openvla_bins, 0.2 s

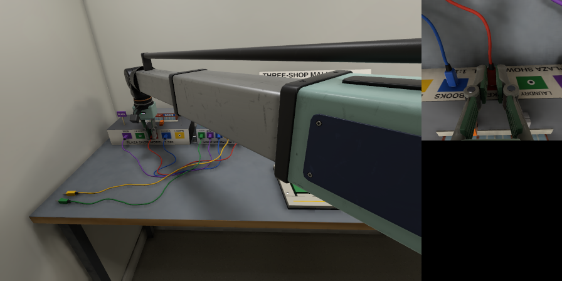R -238 -21 792, 4 84 54, -100 1 6, 11. Base. Camera 421, -3 -87 -49

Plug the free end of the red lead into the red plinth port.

128 132 120 128 128 128 0 128 128 128
